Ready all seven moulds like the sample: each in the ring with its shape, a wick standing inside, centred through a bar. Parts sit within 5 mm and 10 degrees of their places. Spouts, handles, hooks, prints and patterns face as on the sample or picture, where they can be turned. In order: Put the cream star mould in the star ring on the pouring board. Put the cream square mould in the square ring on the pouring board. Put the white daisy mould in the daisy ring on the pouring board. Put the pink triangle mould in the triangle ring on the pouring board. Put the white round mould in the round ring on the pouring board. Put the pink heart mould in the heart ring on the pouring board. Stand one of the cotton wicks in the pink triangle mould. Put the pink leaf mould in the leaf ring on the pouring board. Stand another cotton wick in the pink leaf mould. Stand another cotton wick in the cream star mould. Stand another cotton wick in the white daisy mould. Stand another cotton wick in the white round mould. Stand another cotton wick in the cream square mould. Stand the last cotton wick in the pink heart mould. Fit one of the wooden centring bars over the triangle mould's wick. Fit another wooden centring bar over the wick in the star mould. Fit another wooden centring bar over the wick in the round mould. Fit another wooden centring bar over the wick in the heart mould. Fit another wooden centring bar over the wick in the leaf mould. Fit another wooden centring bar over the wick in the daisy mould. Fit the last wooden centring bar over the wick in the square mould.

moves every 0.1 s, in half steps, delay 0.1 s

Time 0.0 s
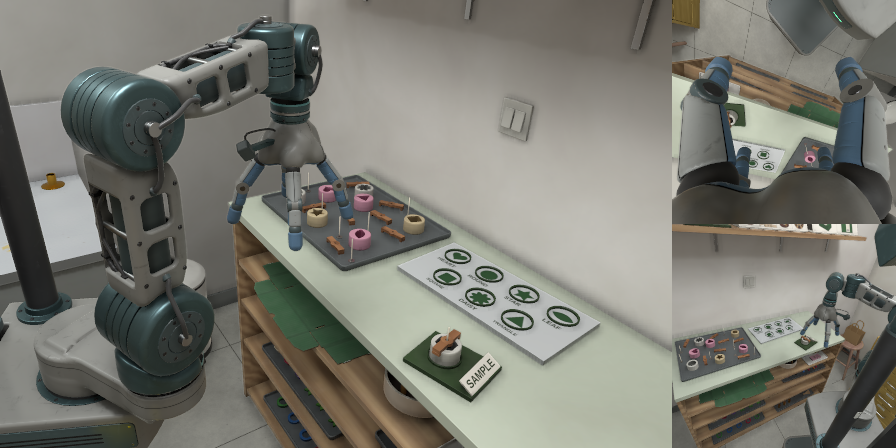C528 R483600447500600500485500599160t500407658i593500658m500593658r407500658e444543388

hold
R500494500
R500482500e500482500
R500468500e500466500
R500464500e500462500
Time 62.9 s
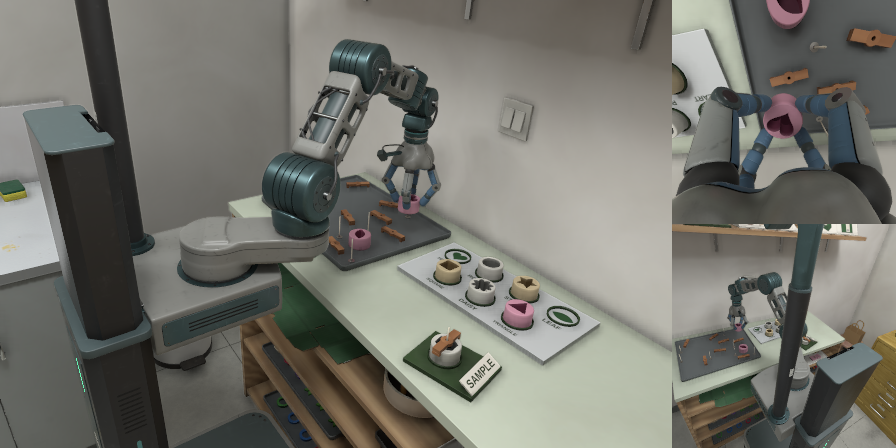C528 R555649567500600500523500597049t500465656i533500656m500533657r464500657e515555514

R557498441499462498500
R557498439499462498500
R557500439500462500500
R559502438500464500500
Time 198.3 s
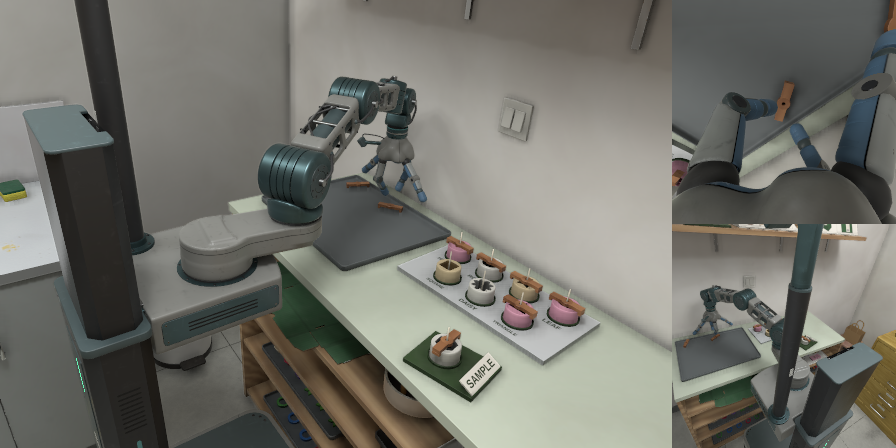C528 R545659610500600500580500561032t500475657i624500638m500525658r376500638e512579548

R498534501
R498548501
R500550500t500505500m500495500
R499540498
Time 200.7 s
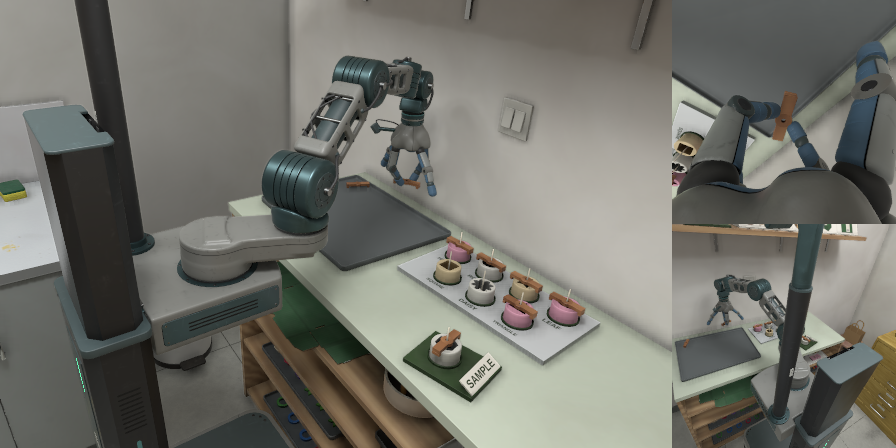C528 R554644585501600500588499547020t500481657i612500647m500520657r388500647e515561524

R538500397501514502500
R537500395500514500500
R535498395498514501500
R536498397498514501500
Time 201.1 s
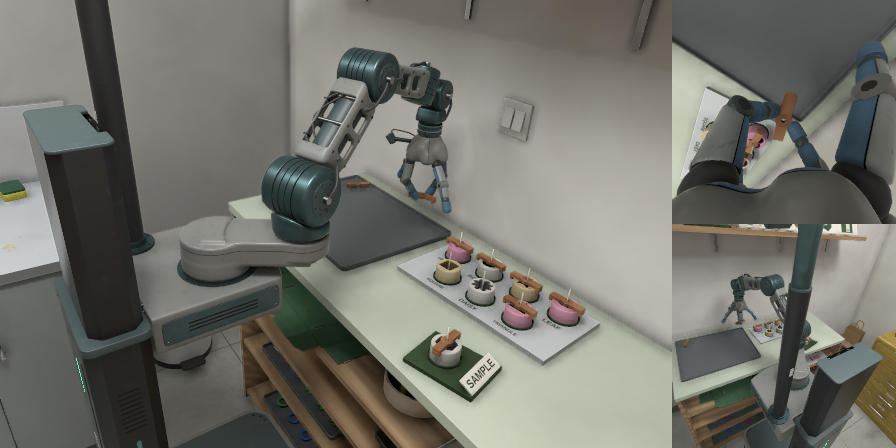C528 R562644563500600500593500538020t500481657i612500647m500520657r388500647e517556509

R536500397500514500500e508488431
R536500397500512500500
R537500395498512501500
R538500397498514501500
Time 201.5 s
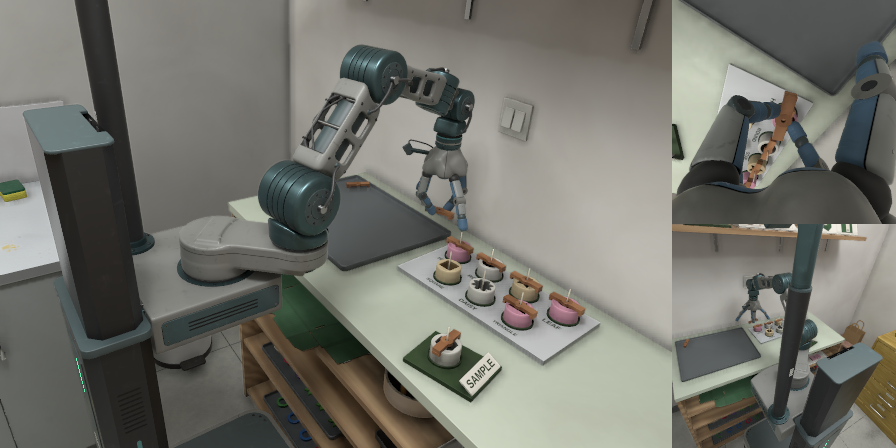C528 R569643541500600500596500529020t500481657i612500647m500520657r388500647e519553495

R536500397500514500500
R535500395500514500500
R537498395500514500500
R536500397498512501500
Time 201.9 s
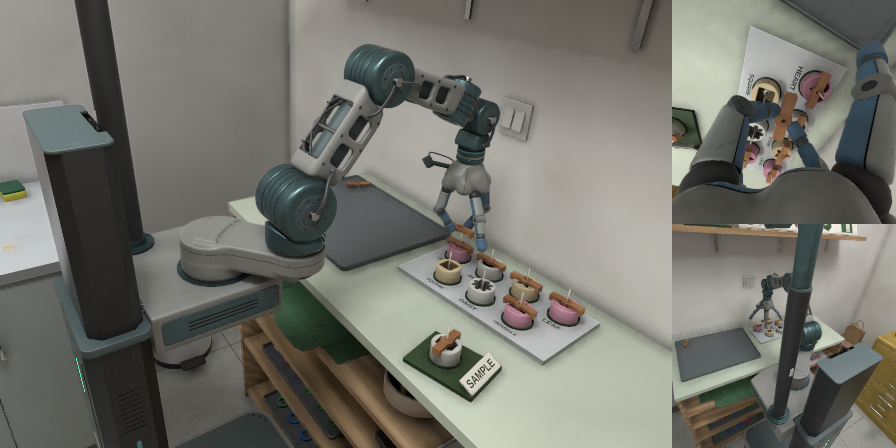C528 R577643519500600500598500519020t500481657i612500647m500520657r388500647e520551483

R534504404498510501500
R529510416500508500500
R521514439e509512466
R514516462
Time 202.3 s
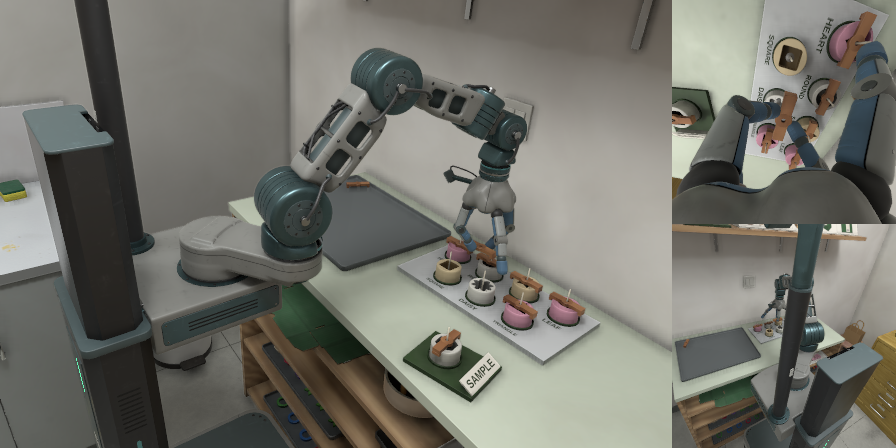C528 R584645498500600500599500512020t500481657i612500647m500520657r388500647e522552474

R506512484
hold
hold
hold
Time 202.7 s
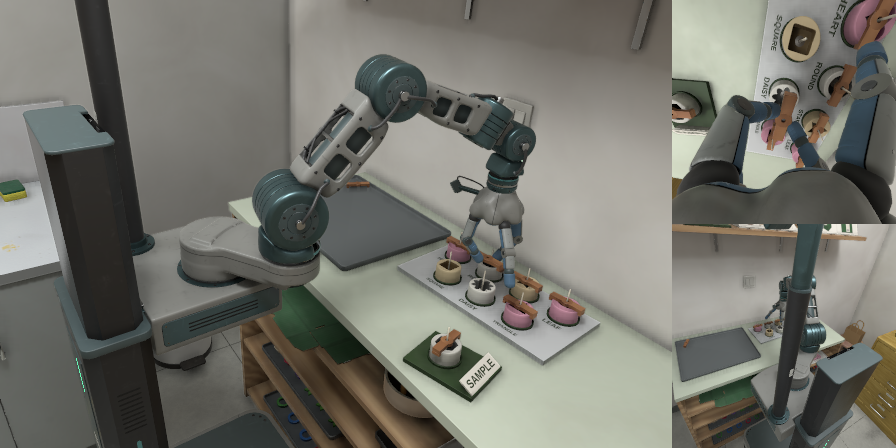C528 R585647496500600500599500512020t500481657i612500647m500520657r388500647e523553473

R501516502
R501532502
R501538502
R501536502
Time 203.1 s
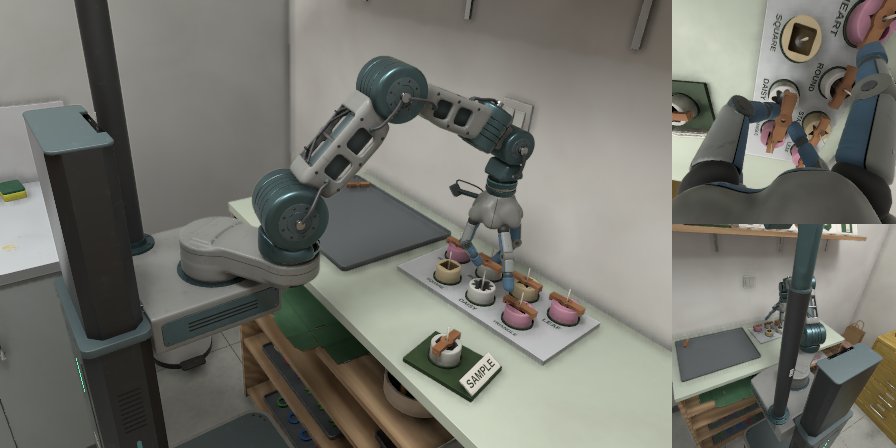C528 R585652497500600500599500512020t500481657i612500647m500520657r388500647e525555474

R500536500
R500536500
R500532500
R498528501t500502499m500497499
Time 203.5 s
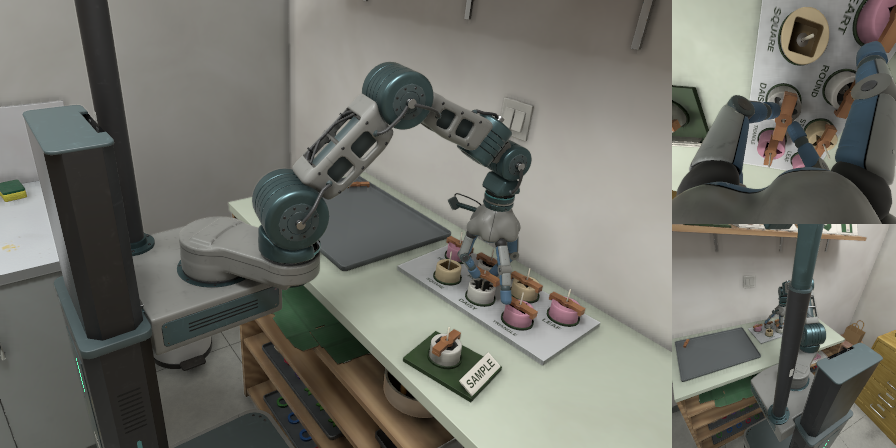C528 R585659497500600500599500512020t500481657i612500647m500520657r388500647e527558475

R498516501t500501500m500499500
R500504500t500499500m500501500
Rt500497500m500503500
Rt500497500
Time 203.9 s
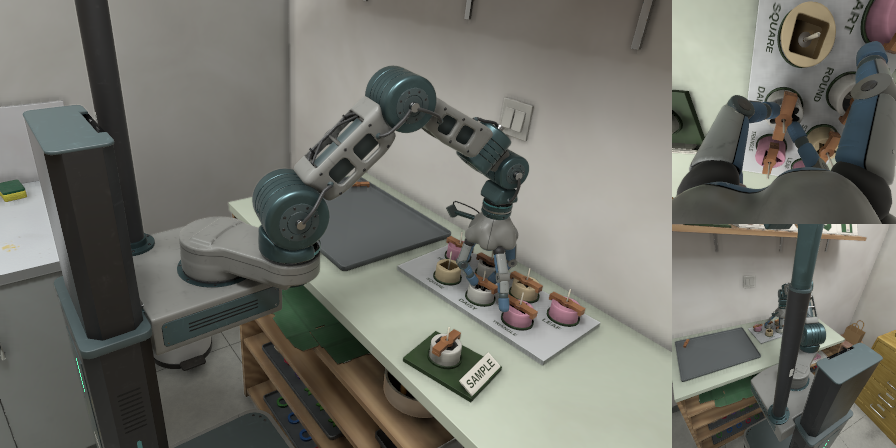C528 R585662497500600500599500512022t500480657i612500647m500521658r388500647e528558475

hold
Ri506500496m500502500r494500496
Rt500499500i508500494r492500495
Rt500499500i508500494r490500493
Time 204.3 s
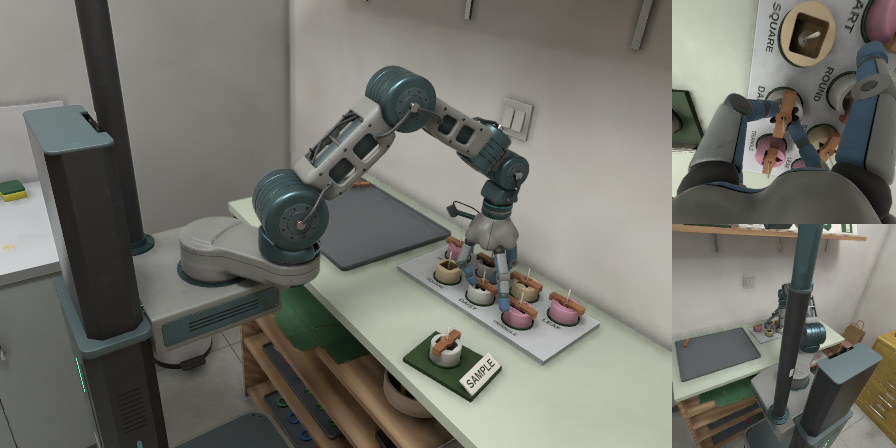C528 R585662497500600500599500512028t500477657i616500644m500523657r384500644e528558475

Ri507500495r493500494
Ri505500496
hold
hold
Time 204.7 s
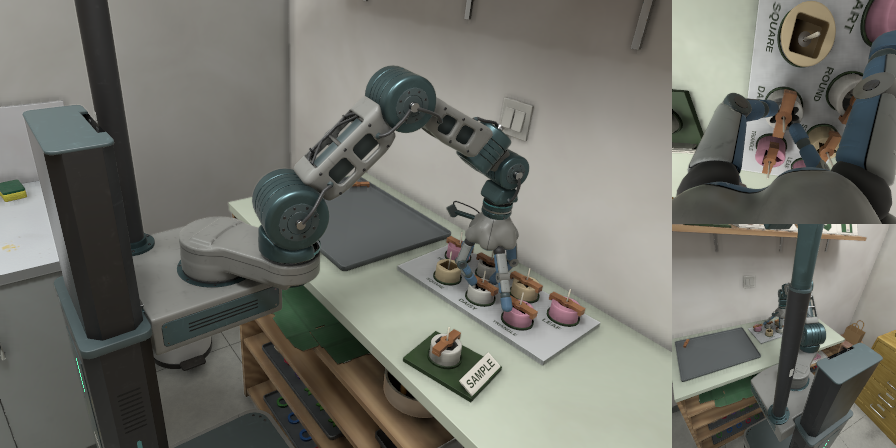C528 R585662497500600500599500512029t500476657i623500639m500524657r377500639e528558475

R500480500r499500499
R499456502t500494500m500506500
R495432510t500482500m500518500
R487424525500498500500t500474500m500526500
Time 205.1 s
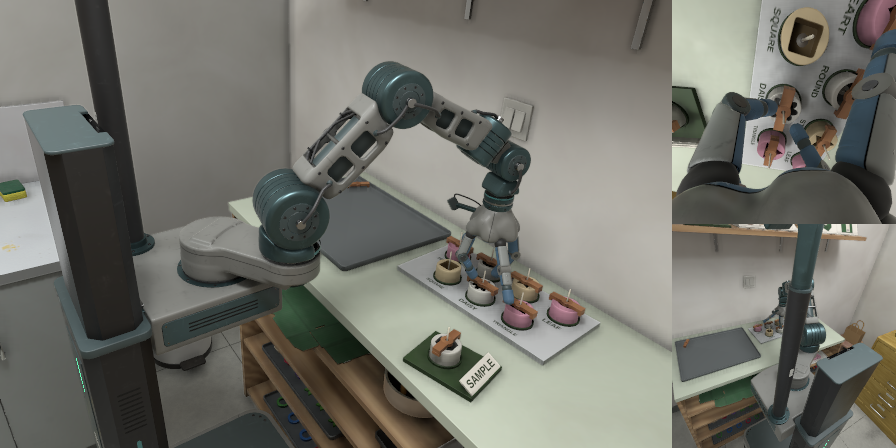C528 R585653497500600500599500512042t500469657i624500638m500530658r376500639e525555474

R473442556500494500500
R459468585498492501500
R451490602498488501500t500497500
R450498603500486500500e484500544
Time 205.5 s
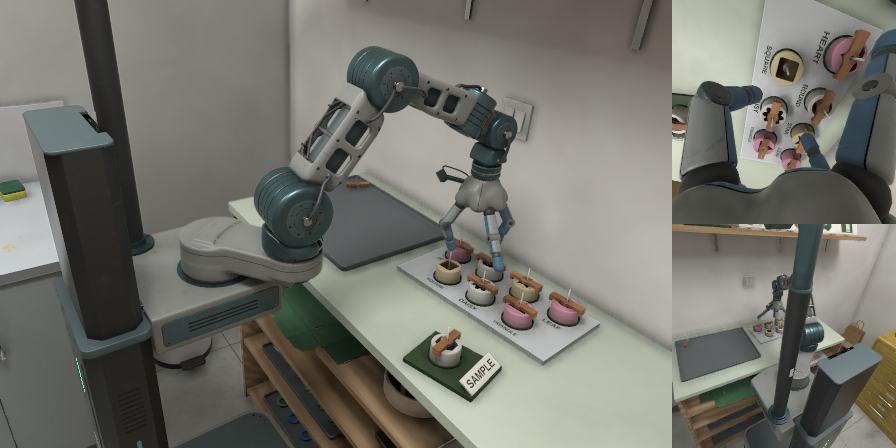C528 R576645516500600499598500519082t500449657i624500638m500551658r376500638e519551481

R451500600501484502500
R450500599501484502500
R450502603500482500500
R450500603500482500500
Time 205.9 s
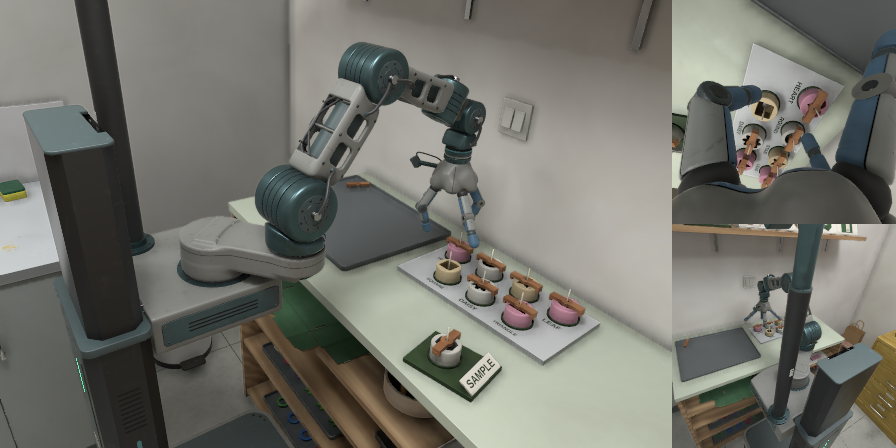C528 R565645537500600499595500531083t500449658i624500638m500551658r376500638e516551492

R451500600500484500500
R451500600502484499500
R451500600502484499500
R451500600501482502500
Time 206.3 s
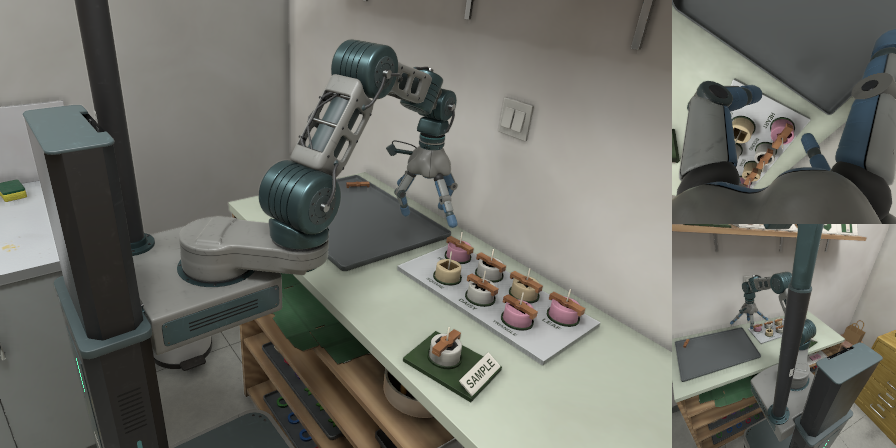C528 R556645556500600500591500541083t500449658i624500638m500551658r376500638e513552504

R451500602501482502500
R451502600500484500500e488524564
R451500600502484499500
R450500599502484499500
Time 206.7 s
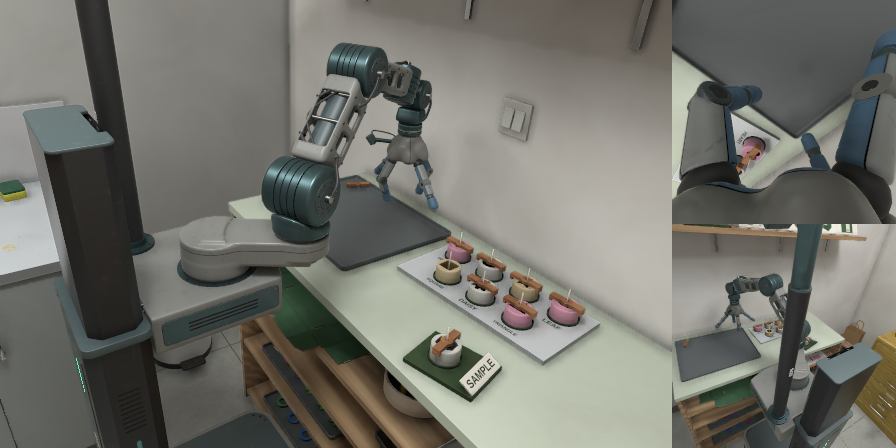C528 R545645577500600500585500552083t500449658i624500638m500551658r376500638e510557518

R451500600500484500500
R451500602500484500500
R451500600500484500500
R451502600502484499500
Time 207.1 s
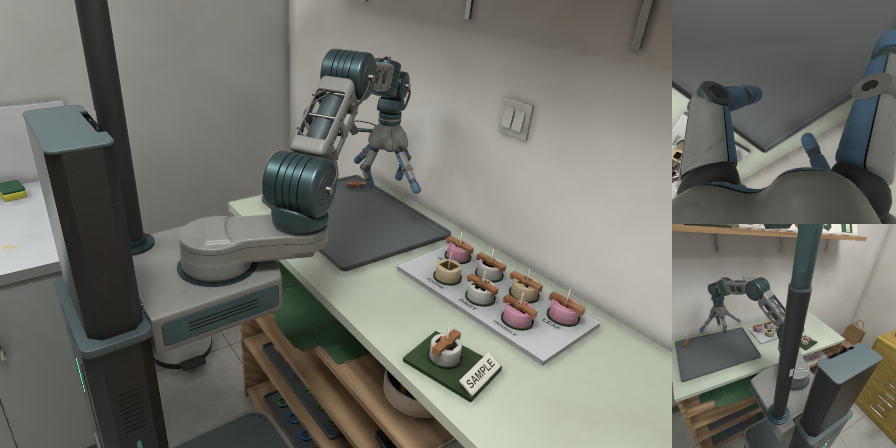C528 R535645598500600499579501562083t500449658i624500638m500551658r376500638e506563535

R451502600502482499500
R451500600502482499500
R451500600500484500500
R451502600499486498500
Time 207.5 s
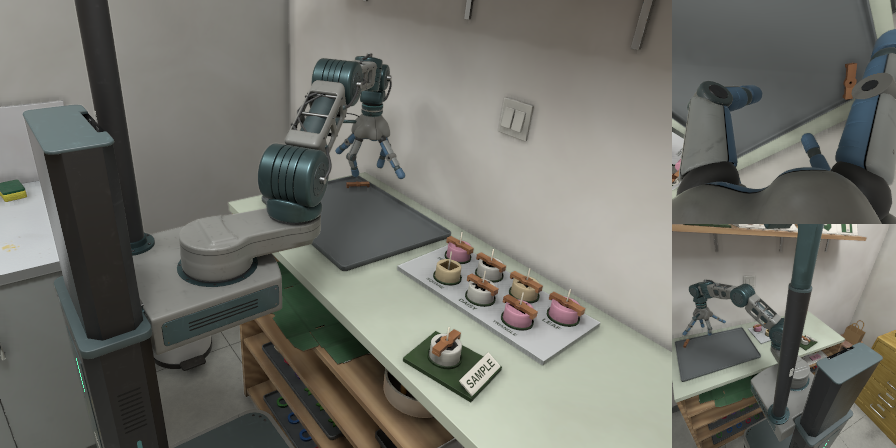C528 R524645620499600499571501571083t500449658i624500638m500551658r376500638e500572553

R452510598501488498500
R457518592502490499500
R468540566502494499500
R481566539
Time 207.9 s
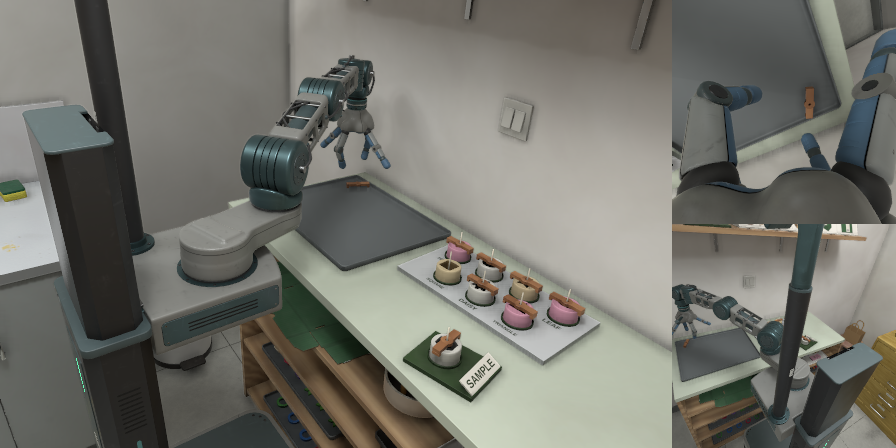C528 R514652639500600499565501576083t500449658i624500638m500551658r376500638e491588570

R494566516
R500550506
R501528502
hold
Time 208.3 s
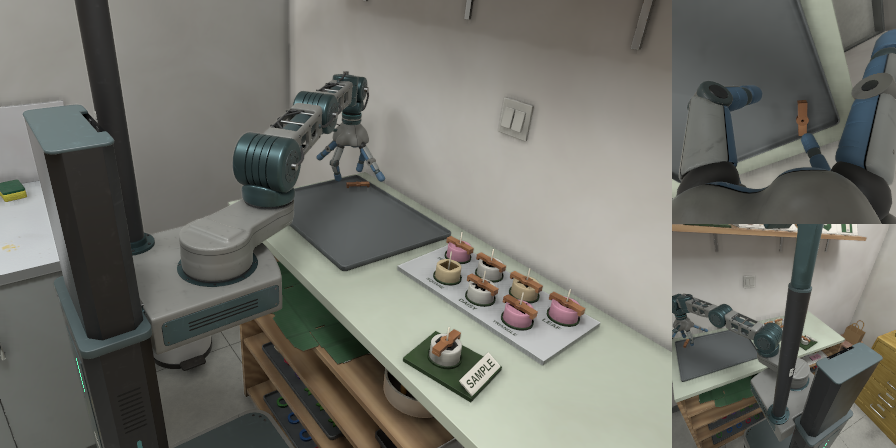C528 R514661640500600500565500576083t500449658i624500638m500551658r376500638e489594572

R500502500
hold
hold
hold
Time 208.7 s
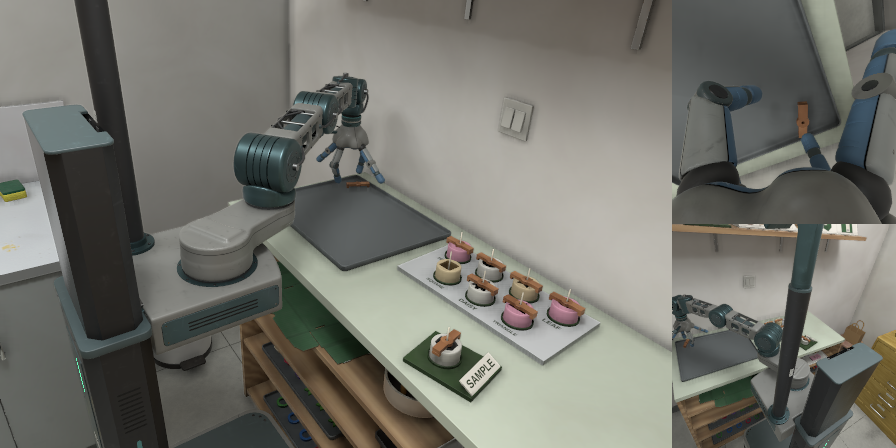C528 R514661640500600500565500576083t500449658i624500638m500551658r376500638e489594572

R500518500
R498536501
R498540501
R500530500
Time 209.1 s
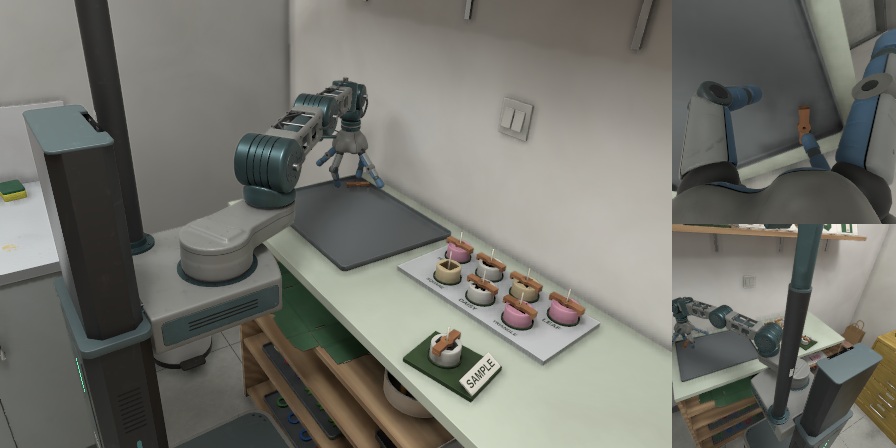C528 R514667640500600500565500576083t500449658i624500638m500551658r376500638e489596572

R496518495e507504494
R493508490
R490502486
R487502485m500499500
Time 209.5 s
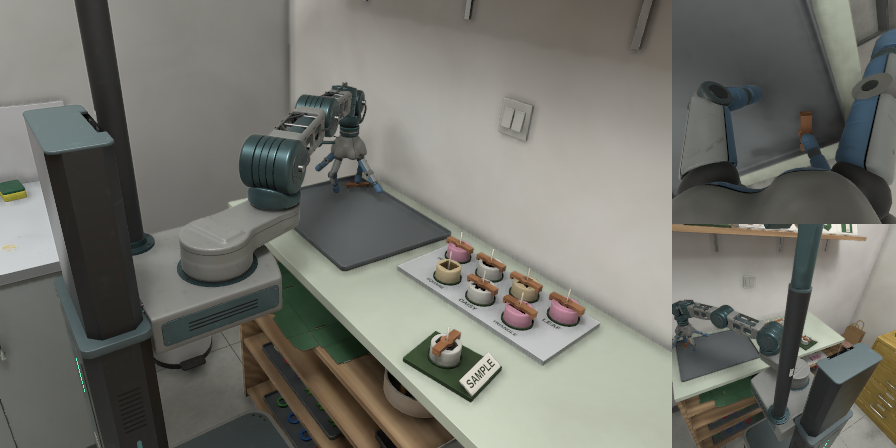C528 R513669638501600500565500576084t500449658i624500638m500552657r376500638e491594570

R485502486
R487502483
R487502483
R487502483m500498500
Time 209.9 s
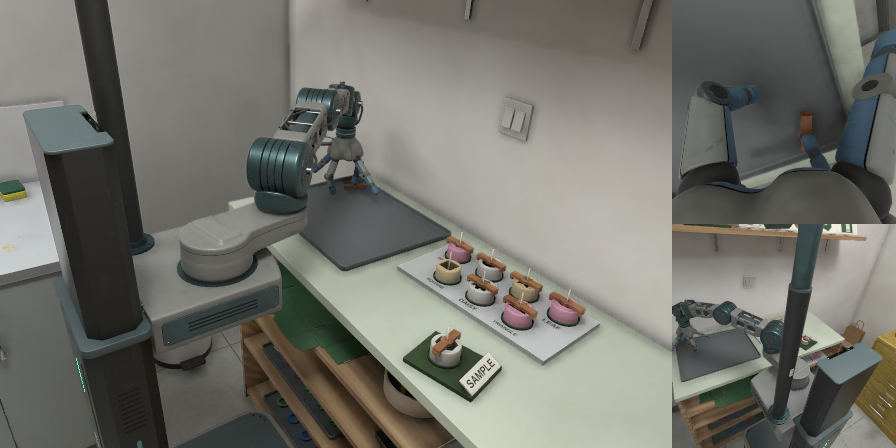C528 R510669635501600500565499576084t500449658i624500638m500552657r376500638e491589567

R487502485
R487502485
R487502483
R487502483m500498500
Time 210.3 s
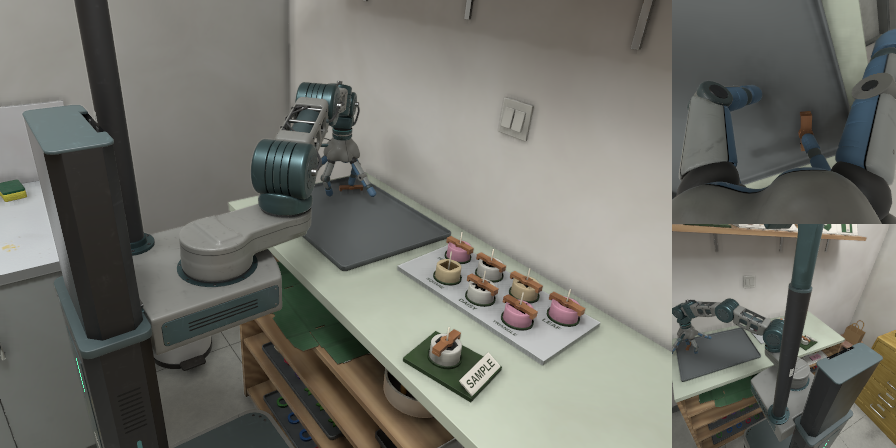C528 R507669632501600500565499576084t500449658i624500638m500552657r376500638e491585564

R487502485m500497500
R487500485
R490498486
R493492492
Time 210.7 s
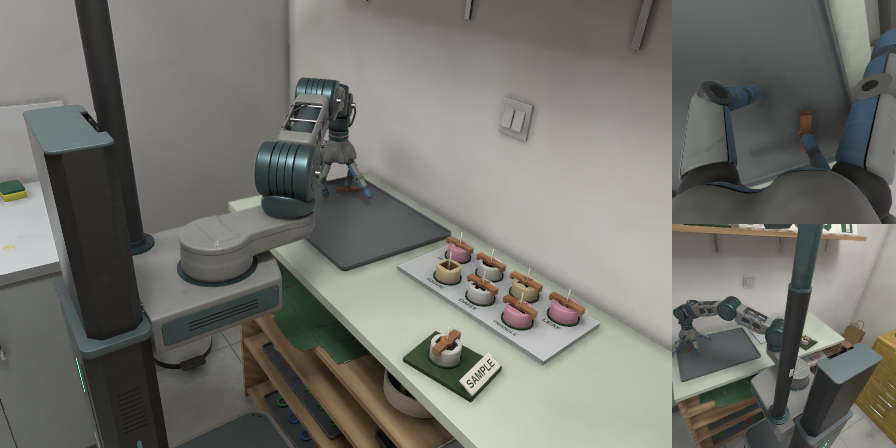C528 R504669629501600500565499576082t500449658i624500638m500550657r376500638e491582561

R498478499498504501500m500499500
R500468500498512501500m500501500
R504466505500524500500
R507470508500532500500
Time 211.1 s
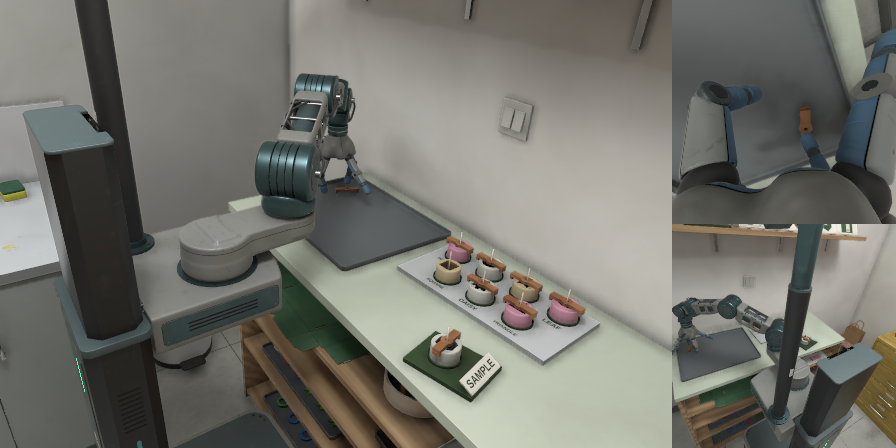C528 R504663629500600500572500570082t500449658i624500638m500550657r376500638e490580561

R512478513500538500500m500501500
R516484518500538500500
R519490521500538500500
R520496523500538500500
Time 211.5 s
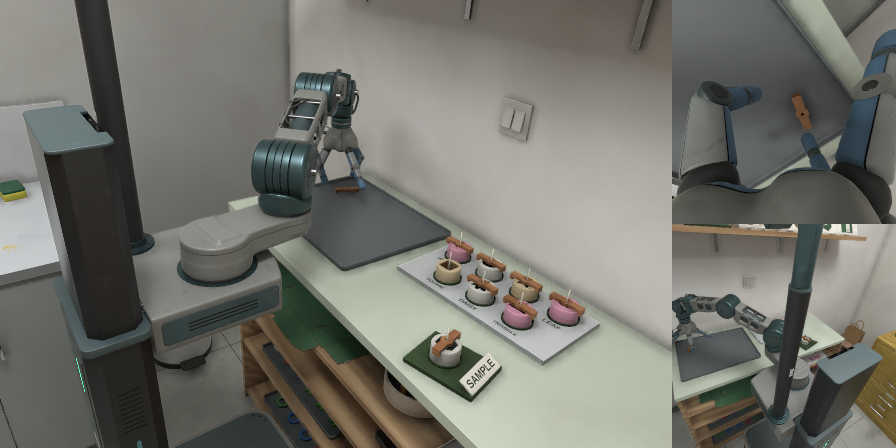C528 R508660633500600499590500544082t500449658i624500638m500550657r376500638e490581564

R520498523500538500500
R519500521500536500500
R519500521502530499500
R518500520502524499500
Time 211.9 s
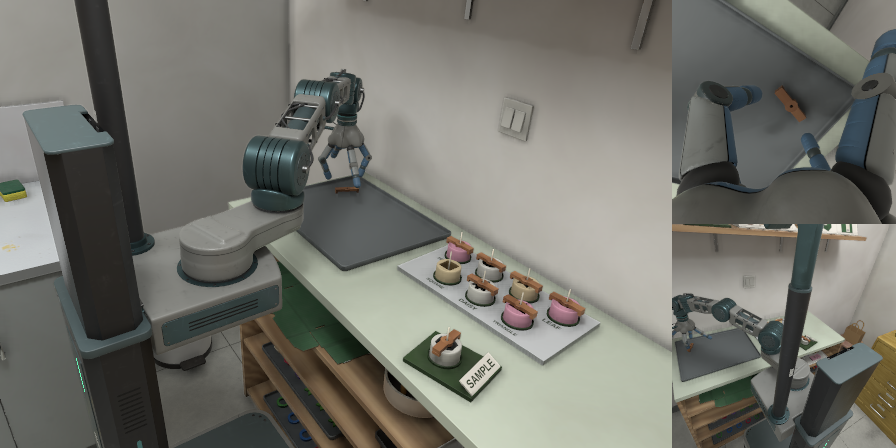C528 R512660638500600500598500521082t500449658i624500638m500550657r376500638e490587569

R512500513500514500500
hold
hold
hold
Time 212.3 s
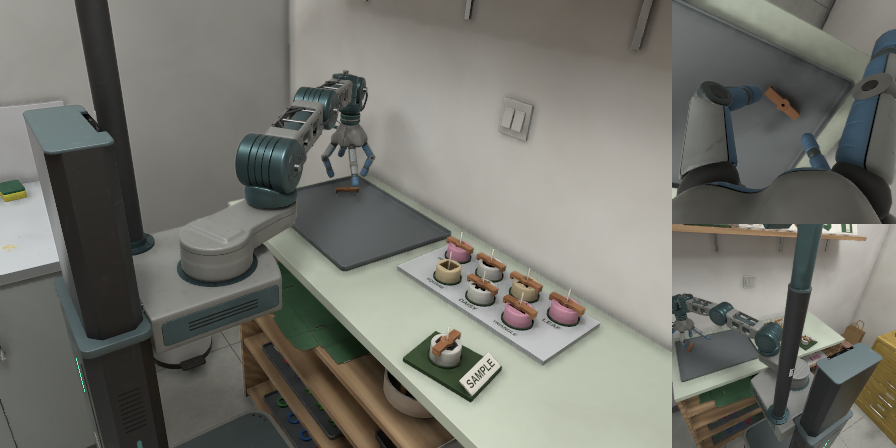C528 R513660639500600500599500517082t500449658i624500638m500550657r376500638e490591571

hold
hold
R501516498500502500500
R500532494
R500546494e507512496
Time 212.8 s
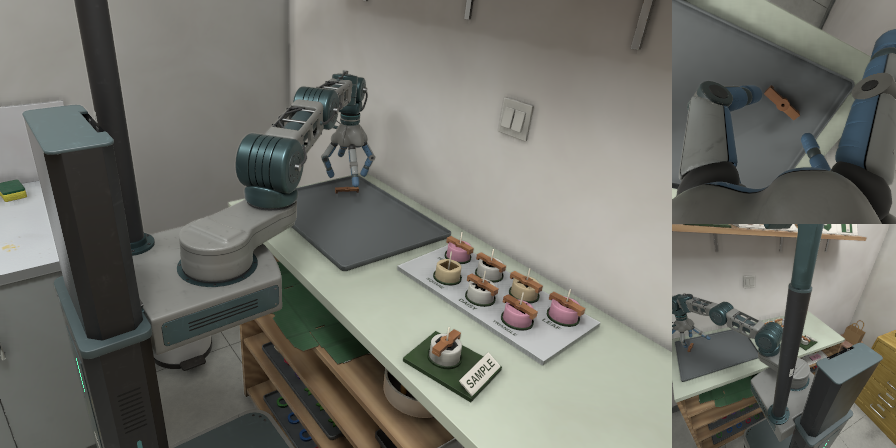C528 R513662639500600499599500516082t500449658i624500638m500550657r376500638e490591571

R499548498t500505500m500495500e505522496
R500542500
R501530502t500505500m500495500
R500514500t500505500m500495500
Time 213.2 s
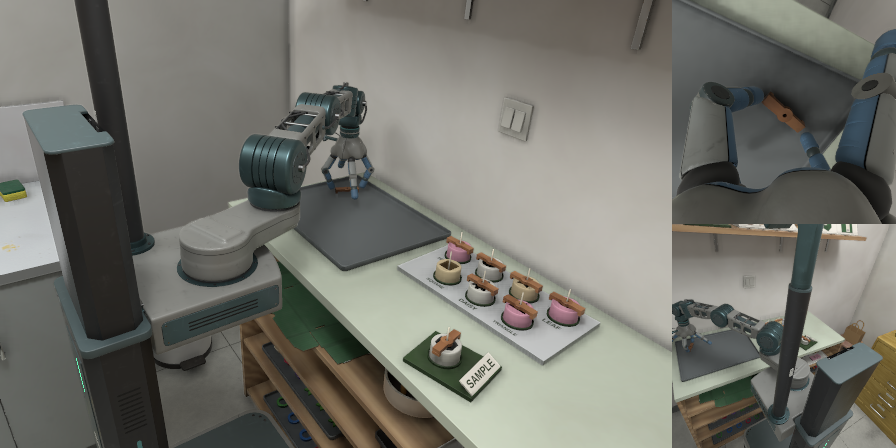C528 R513672638500600499599500516073t500454658i624500638m500546657r376500638e491595571

Rt500505500m500495500
Rt500502499m500496499
Rt500502499i497500503m500495499r503500502
Ri496500504r504500504
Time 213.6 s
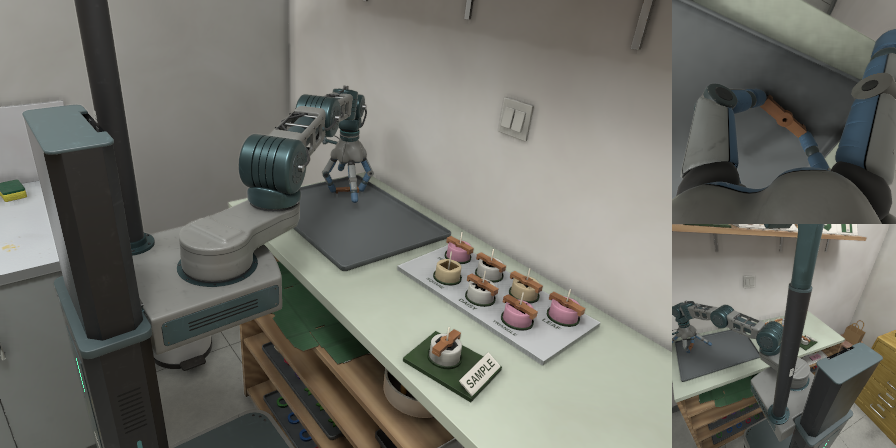C528 R513672638500600500599500516071t500455657i623500639m500545658r377500639e491595571

Rt500504500i495500504m500494499r506500505
R500496500i496500503r507500505
R500480500
R500460500t500503499i494500504r505500504
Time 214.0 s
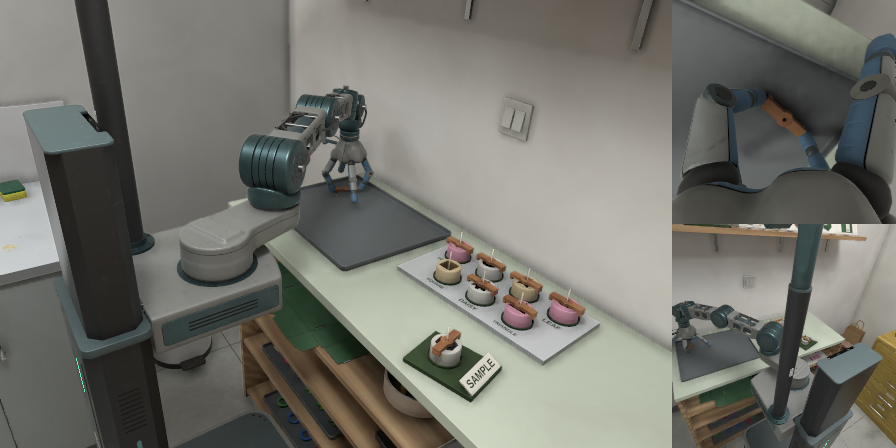C528 R513671638500600499599500516071t500455658i618500643m500545658r384500644e491594571

R501434498502502499500
R503414495500506500500i495500504r503500502
R506398486500512500500
R512402471500518500500e510442472
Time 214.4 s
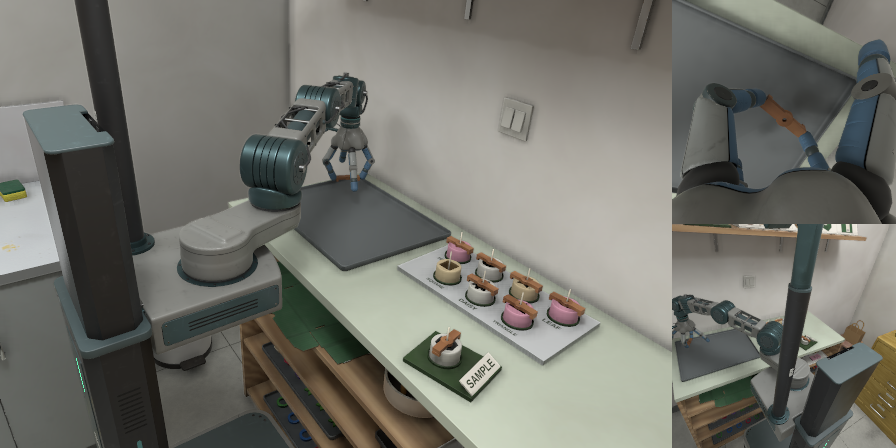C528 R513656638500600500599500513071t500455657i613500647m500545658r388500648e491585569

R526430442500522500500e528432446
R541464415498524501500
R547486400498526501500
R545496399498526501500
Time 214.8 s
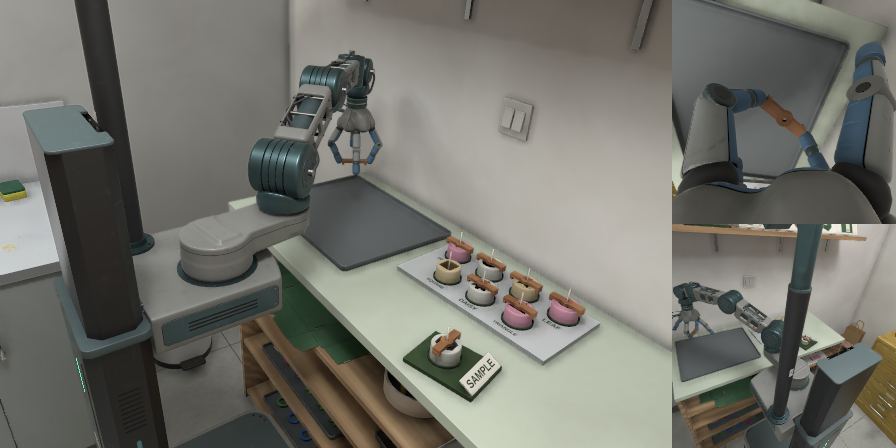C528 R520644624501600500600499496071t500455657i612500648m500545658r389500648e497570554

R545500399501524502500
R547500398501524502500
R549500398498526501500
R547500398498526501500
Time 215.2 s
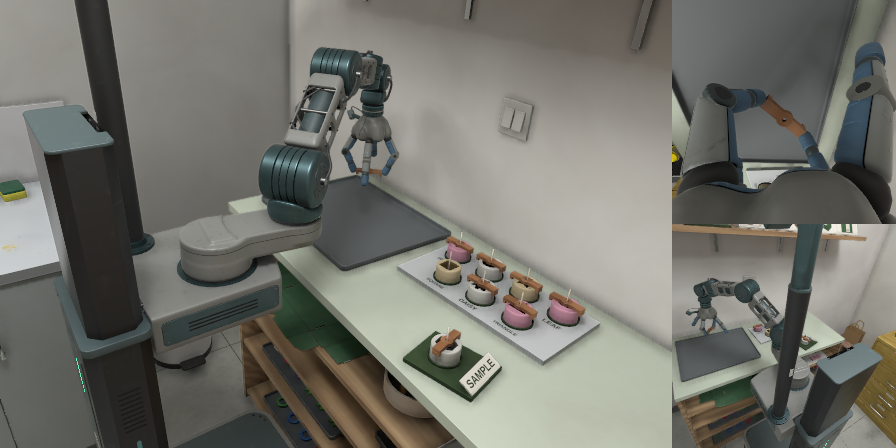C528 R531644600500600500597500476071t500455657i612500648m500545658r389500648e503559536

R547500398498526501500
R549498398500526500500
R547498400500526500500e519480425
R547500400498524501500
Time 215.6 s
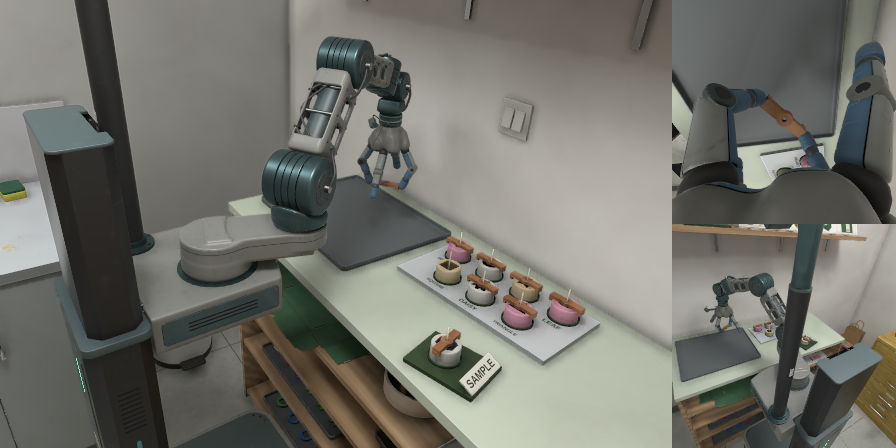C528 R541644579501600500590499457071t500455657i612500648m500545658r389500648e507553520

R549500398499524502500
R547500398501526502500
R547500398500526500500
R547498398498526501500
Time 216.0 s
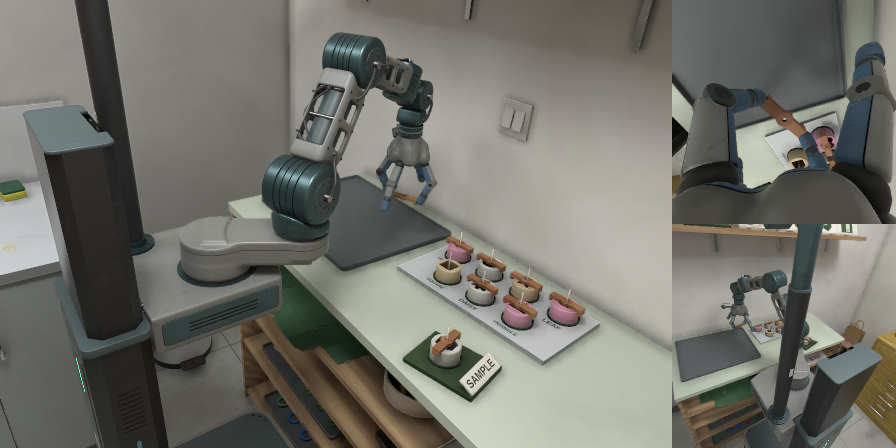C528 R550644560500600500582500443071t500455657i612500648m500545658r389500648e510549506

R547498400498526501500
R547500400498526501500
R547500398500526500500
R547500400500524500500
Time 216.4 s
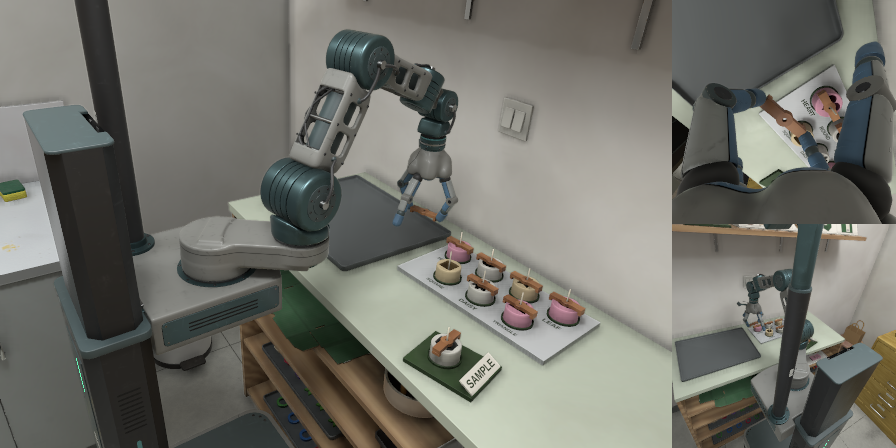C528 R561644536500600500568500427071t500455657i612500648m500545658r389500648e512547494

R545504405500518500500
R540508417498512499500e513506454
R528514439498506499500e513508467
R516518462e512506484
